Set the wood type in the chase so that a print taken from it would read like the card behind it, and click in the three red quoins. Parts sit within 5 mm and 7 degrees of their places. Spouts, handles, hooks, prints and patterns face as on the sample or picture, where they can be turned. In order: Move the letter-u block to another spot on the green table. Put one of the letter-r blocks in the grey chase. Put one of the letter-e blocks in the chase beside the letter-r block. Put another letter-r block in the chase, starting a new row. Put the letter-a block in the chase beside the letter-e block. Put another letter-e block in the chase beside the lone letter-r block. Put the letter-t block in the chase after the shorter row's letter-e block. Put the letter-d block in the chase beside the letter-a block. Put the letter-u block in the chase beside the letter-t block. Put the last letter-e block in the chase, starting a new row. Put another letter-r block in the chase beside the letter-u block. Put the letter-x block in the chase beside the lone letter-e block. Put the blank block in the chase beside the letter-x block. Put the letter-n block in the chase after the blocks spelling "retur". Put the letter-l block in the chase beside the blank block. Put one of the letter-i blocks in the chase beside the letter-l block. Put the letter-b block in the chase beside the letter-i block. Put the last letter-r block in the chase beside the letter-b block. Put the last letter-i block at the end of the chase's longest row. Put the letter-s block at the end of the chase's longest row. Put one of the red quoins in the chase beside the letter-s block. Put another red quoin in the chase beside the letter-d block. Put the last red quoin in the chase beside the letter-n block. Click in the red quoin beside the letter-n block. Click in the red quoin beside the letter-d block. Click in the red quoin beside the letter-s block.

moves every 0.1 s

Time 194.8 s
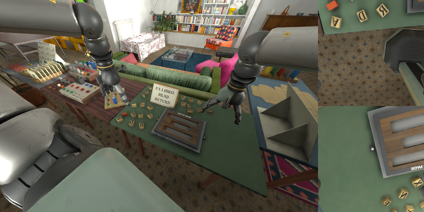C544 R573596338500600501419500559126t500425645i523574647m500574647r477574647e589508263 L449585354500600500581500441126t500576645i523426647m500426647r477426647e397499300 E536544

R500499498 L500499498
B502502501
B506508503
B513517505
B519525508
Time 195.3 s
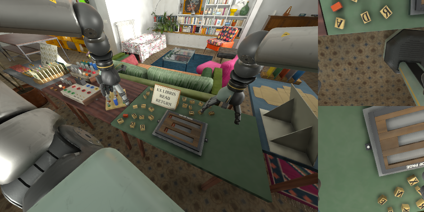C544 R573596338500600501419499559126t500425645i523574647m500574647r477574647e589508264 L449585355500600500581500441126t500576645i523426647m500426647r477426647e397499301 E536544

B524532511
B529539513
B534545515
B536548516
B538551517
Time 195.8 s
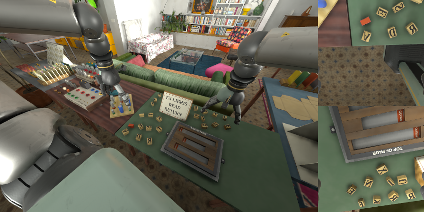C544 R573596338500600501419500559126t500425645i523574647m500574647r477574647e589508264 L449585354500600500581500441126t500576645i523426647m500426647r477426647e397499301 E536544

B540553518
B540552518
B539552518
B537550517
B534545515
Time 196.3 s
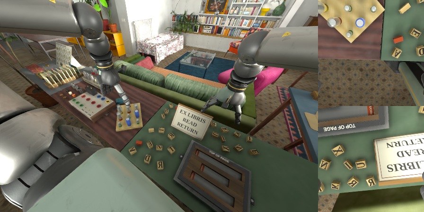C544 R573596337500600500419500559126t500425645i523574647m500574647r477574647e590508259 L449585354500600499581500441126t500576645i523426647m500426647r477426647e399498297 E536544

B531541514
B526535512
B521528510
B516521507
B511514505
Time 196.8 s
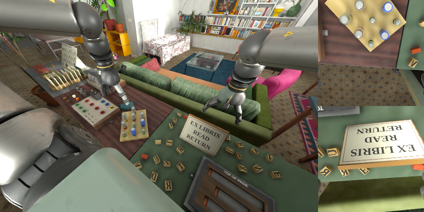C544 R573596337500600500419500559126t500425645i523574647m500574647r477574647e590508261 L449585353500600499581500441126t500576645i523426647m500426647r477426647e398498298 E536544

hold
hold
hold
hold
hold
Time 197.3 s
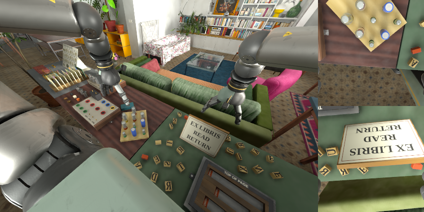C544 R573596338500600501419499559126t500425645i523574647m500574647r477574647e589508264 L449585354500600500581500441126t500576645i523426647m500426647r477426647e397499301 E536544

hold
hold
hold
hold
hold
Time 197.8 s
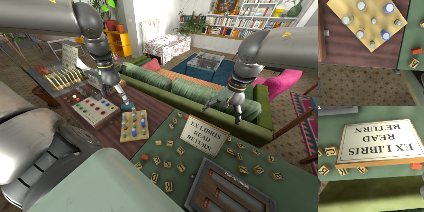C544 R573596337500600501419500559126t500425645i523574647m500574647r477574647e589508264 L449585354500600500581500441126t500576645i523426647m500426647r477426647e397499300 E536544

E498500
E482504
E453511
E419519
E392525
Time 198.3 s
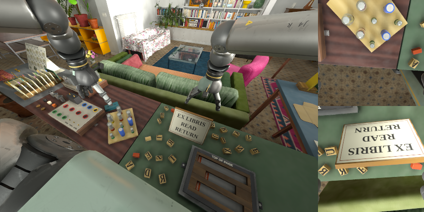C546 R555595348500600500411500545126t500425645i523574647m500574647r477574647e583507278 L430585344500600500589500455126t500576645i523426647m500426647r477426647e388498283 E527546

E378529
E382528
E403523
E437514
hold
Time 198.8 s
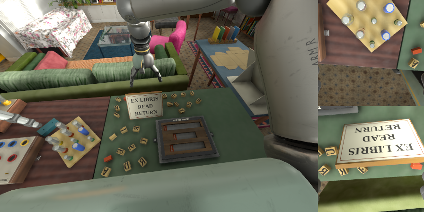C554 R484593361500600500401500489126t500425645i523574647m500574647r477574647e545505317 L381582290500600500599500510126t500576645i523426647m500426647r477426647e379496215 E494554

hold
hold
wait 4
Li500497499r500497499
Li500488494r500488494
Li500486493r500486493
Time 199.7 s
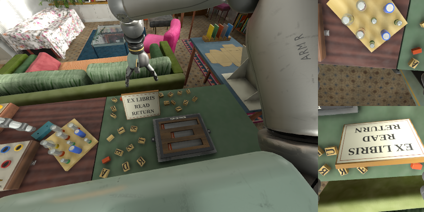C554 R478593360500600500401500485126t500425645i523574647m500574647r477574647e542505319 L378582284500600500599500515126t500576645i523424646m500426647r477424646e380496210 E491554

Li500481489r500481489
Li500486491r500486491
Li500487491r500487491
Li500491493r500491493
hold
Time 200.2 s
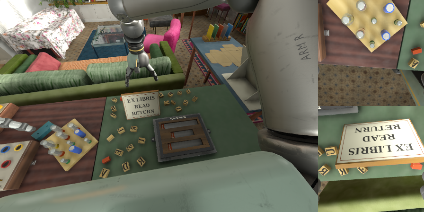C554 R478593360500600500401500485126t500425645i523574647m500574647r477574647e542505319 L378582284500600500599500515126t500576645i523401632m500426647r477401632e380496210 E491554

hold
Ri500504499r500504499
Ri500512494r500512494
Ri500518490r500518490
Ri500517490r500517490
Ri500513491r500513491
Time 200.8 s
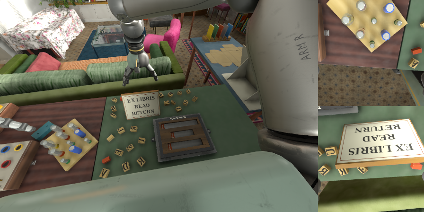C554 R478593360500600500401500485126t500425645i523590638m500574647r477590638e542505319 L378582284500600500599500515126t500576645i523397629m500426647r477397629e380496210 E491554

Ri500511492r500511492
Ri500508493r500508493
Ri500506496r500506496
hold
R501497499i500502499r500502499 L501497499
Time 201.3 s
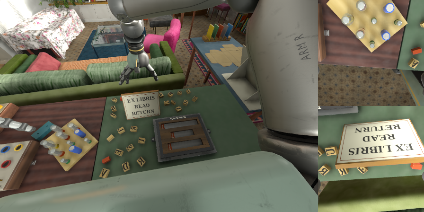C554 R478593360500600500401500485126t500424645i523602630m500574647r477602630e542505319 L378582284500600500599500515126t500576645i523397629m500426647r477397629e380496210 E491554

R501492499e497494500 L501492499e499493502
R501486499e498487501 L501485499e499486503
R502480499e498482501 L502480499e499480503
R502477498e498480500 L502476498e500478502
R502473499e497478498 L502473499e502477502
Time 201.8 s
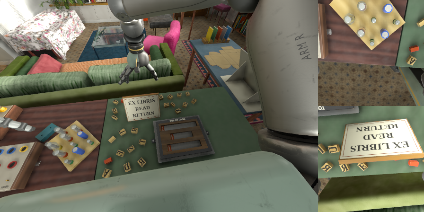C554 R478592360500600500401500485126t500424645i523602629m500574647r477602629e542505318 L378581284500600500599500515126t500576645i523397629m500426647r477397629e380495210 E491554

R502476499e497480499 L501476499e501479502
R501480499e497482500 L501480499e500480503
R501480499e497481500 L501479499e499480502
R501480499e498481501 L501480499e499480502
R501480498e498481501 L502480499e499480503
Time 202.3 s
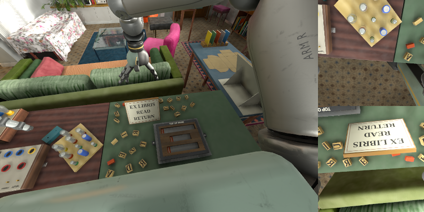C554 R478591360500600500401500485126t500424645i523602629m500574647r477602629e542504318 L378580284500600500599500515126t500576645i523397629m500426647r477397629e381495210 E491554

R502479498e498481500 L502479498e499479503
R502479499e498481500 L502479498e499480502
R502479499e497481500 L502479499e499480503
R501480499e497482500 L501480499e499480503
R501480499e497482500 L501480499e499480503
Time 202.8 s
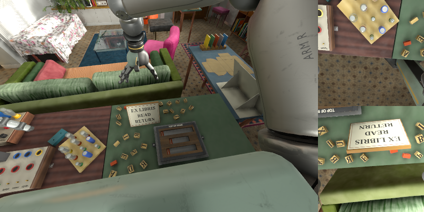C554 R478591360500600500401500485126t500424645i523602629m500574647r477602629e542503318 L378581284500600500599500515126t500576645i523397629m500426647r477397629e380494210 E491554

R501479499e498481500 L501478499e500479502
R502480499e498481500 L502479499e499480503
R502481498e498482501 L502480499e499480503
R502483498e498483502 L502483499e497482503
R502488499e498487502 L501488498e497486503
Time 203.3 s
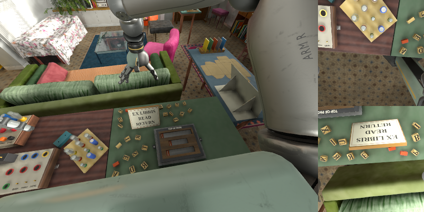C554 R478592360500600500401500485126t500424645i523602629m500574647r477602629e542505318 L378581284500600500599500515126t500576645i523397629m500426647r477397629e380495210 E491554

hold
R501499499 L501498499
hold
hold
hold
hold
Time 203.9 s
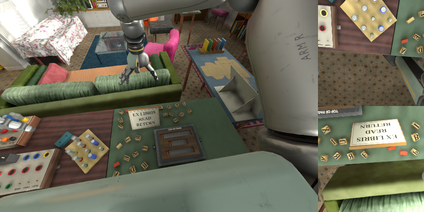C554 R478593360500600500401500485126t500424645i523602629m500574647r477602629e542505318 L378582284500600500599500515126t500576645i523397629m500426647r477397629e380496210 E491554

L501499499500499500500
L500501499501497499500
L498504498502494498500
L496507497502492497500
L495510497502489496500
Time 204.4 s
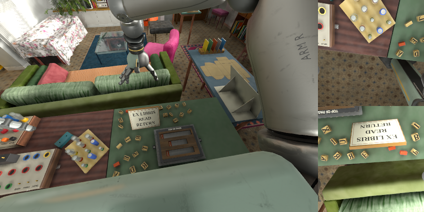C554 R478593360500600500401500485126t500424645i523602629m500574647r477602629e542505318 L377584284503600502597496523126t500576645i523397629m500426647r477397629e378499208 E491554

L495513498503485495500
L496517498503483494500e484526492
L496521499503481493500e482531492
L498525501502480491500e482533494
L501528503501479490500e482535497
